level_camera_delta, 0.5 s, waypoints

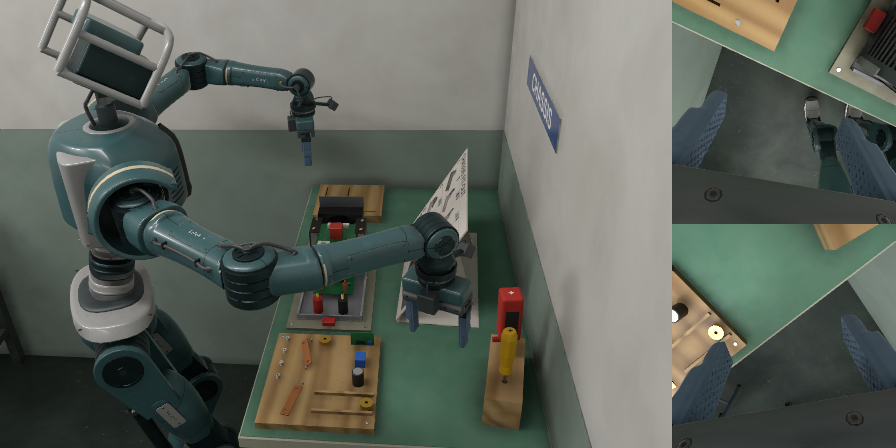R 149 779 920, 7 100 4, 85 -3 -53, 85. L -116 780 1698, 0 100 0, 11 0 -99, 84. Base. Camera 995, -2 51 86, 100 4 0

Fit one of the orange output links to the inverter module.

R363585596511550486507 L500500500
